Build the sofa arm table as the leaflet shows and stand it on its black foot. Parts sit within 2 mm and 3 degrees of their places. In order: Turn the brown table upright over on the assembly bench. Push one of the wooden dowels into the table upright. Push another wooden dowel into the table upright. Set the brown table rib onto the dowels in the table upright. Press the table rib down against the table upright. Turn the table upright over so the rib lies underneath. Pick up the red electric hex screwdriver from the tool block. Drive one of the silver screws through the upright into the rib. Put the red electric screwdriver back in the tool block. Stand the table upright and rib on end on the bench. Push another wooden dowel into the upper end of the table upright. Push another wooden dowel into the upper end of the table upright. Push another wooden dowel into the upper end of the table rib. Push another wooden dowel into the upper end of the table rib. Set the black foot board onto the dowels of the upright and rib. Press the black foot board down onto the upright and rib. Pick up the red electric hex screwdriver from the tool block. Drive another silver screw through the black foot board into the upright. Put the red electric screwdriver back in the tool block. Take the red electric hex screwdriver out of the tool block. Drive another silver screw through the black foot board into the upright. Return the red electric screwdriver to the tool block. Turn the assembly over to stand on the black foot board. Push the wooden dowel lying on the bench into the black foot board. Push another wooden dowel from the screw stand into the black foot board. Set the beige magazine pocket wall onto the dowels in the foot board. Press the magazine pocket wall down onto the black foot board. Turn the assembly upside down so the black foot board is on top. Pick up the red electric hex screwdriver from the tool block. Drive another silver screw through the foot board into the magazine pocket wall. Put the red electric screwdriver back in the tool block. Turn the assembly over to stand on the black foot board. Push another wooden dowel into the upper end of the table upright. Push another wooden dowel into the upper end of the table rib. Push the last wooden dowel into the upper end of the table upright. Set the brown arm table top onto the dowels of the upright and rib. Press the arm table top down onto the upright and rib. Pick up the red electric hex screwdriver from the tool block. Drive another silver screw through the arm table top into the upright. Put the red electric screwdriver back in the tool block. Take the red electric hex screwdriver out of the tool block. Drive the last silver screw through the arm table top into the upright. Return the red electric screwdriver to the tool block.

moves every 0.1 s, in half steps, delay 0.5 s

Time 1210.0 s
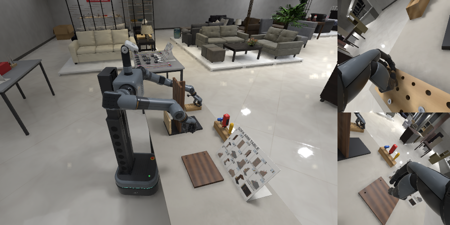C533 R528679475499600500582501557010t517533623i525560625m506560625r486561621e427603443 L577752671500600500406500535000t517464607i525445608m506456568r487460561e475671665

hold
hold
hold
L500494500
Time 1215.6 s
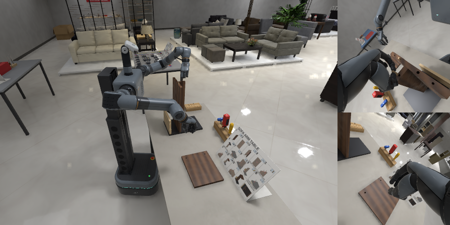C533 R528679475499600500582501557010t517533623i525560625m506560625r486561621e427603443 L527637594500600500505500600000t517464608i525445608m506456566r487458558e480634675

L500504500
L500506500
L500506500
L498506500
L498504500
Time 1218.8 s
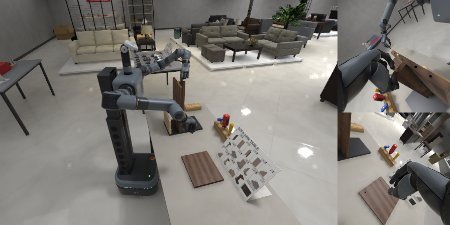C533 R528679475499600500583501557010t517533623i525560625m506560625r486561621e427603443 L528641597500599488504512599006t518470608i525440605m506456575r487459566e475638678

R500502498 L502510498i501493503
hold
L502506498
L500504498
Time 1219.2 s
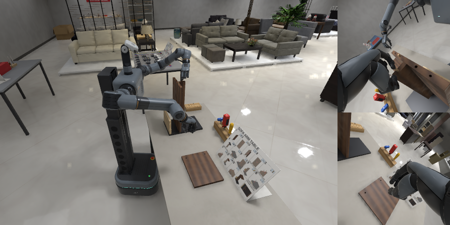C533 R528679476499600500582501557010t517533623i525560625m506560625r486561621e427603443 L529640597500599487504513599008t517471608i525436610m506456575r487459566e475638678

L500502498
L500502500i500496502
L500500502t500499500i500503498
L498496508i500506497
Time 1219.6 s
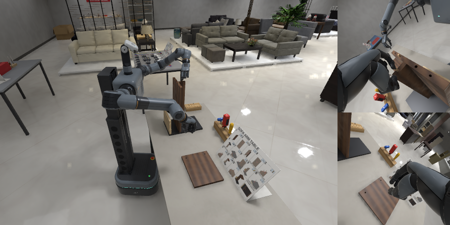C533 R528679475499600500582501557010t517533623i525560625m506560625r486561621e427602443 L529639597500599487504513599009t517471608i525436610m506456575r487459566e475638678

L498496510i500506497
L498500508
L499506504
R502500500 L500508500
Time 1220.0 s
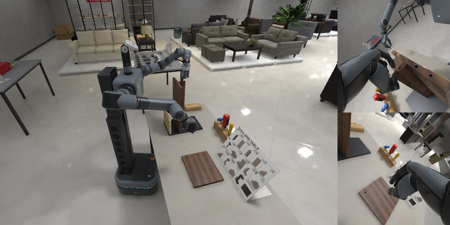C533 R528679475499600500582501557010t517533623i525560625m506560625r486561621e427602443 L529640597500599488504512599012t517472608i526430613m506456575r487459566e475637678

L498508500
L498510500
L500512502
R500500502 L500514502i500499501
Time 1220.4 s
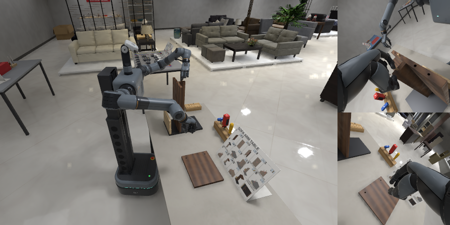C533 R528679475499600500583501556010t517533623i525560625m506560625r486561621e427602443 L528639599500599488504512599008t517471608i525437610m506456575r487459566e474637679

L499516504
L499518504
L499520504
L499524504i500499504
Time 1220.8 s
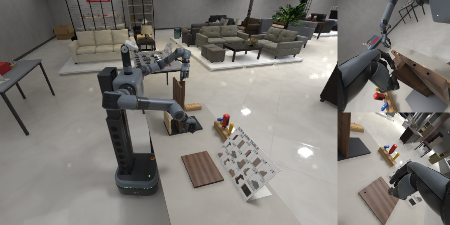C533 R528679475499600500583501557010t517533623i525560625m506560625r486561621e427603443 L528640598500599488504512599007t517471608i525438608m506456575r487459566e474638679

L501526506
L501528506
L501530506i500498506
L500530508i500497507
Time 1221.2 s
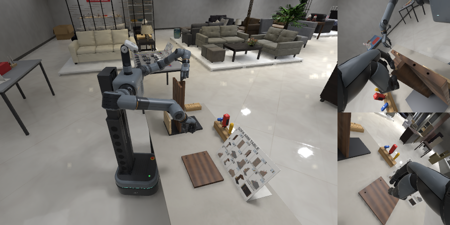C533 R528679475499600500582501557010t517533623i525560625m506560625r486561621e427603443 L528640598500599487504513599007t518470608i525437607m506456575r487459566e474638679

hold
Li500496508
hold
Li500496508
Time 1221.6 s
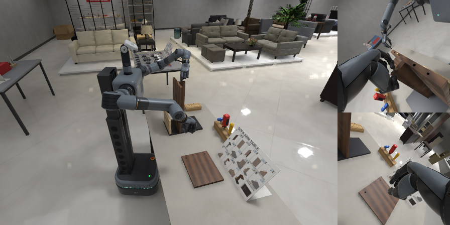C533 R528679475499600500583501557010t517533623i525560625m506560625r486561621e427603443 L528641598500599486504514599007t518470608i525438606m506456575r487459566e473638679

L501534506
L501536506i500495508
hold
L501538506
Li501494509
hold
